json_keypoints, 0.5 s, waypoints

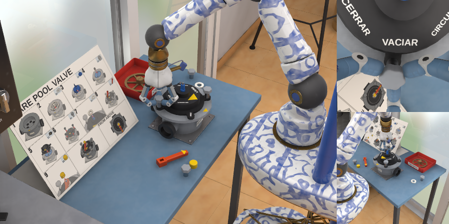R 495 123 115, 0 -1 -100, -49 87 -1, 23, tips 0 -21 131, 16 11 130, -15 10 132. Base. Camera -188 1262 1195, 38 -66 -64, -87 -49 0
{"arm": {"points": [494.8, 124.1, 235.2, 505.2, 104.7, 115.3, 484.3, 142.0, 115.1], "thumb": [0.0, -20.5, 131.2], "index": [16.1, 11.4, 129.7], "middle": [-14.9, 9.9, 131.9]}, "base": [0.0, 0.0, 0.000]}

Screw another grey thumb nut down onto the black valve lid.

{"arm": {"points": [495.2, 122.9, 233.8, 490.2, 108.8, 114.0, 499.5, 135.2, 113.7], "thumb": [0.0, -14.1, 128.1], "index": [9.1, 5.4, 126.0], "middle": [-5.4, 3.3, 125.0]}, "base": [-0.1, -0.1, 0.000]}
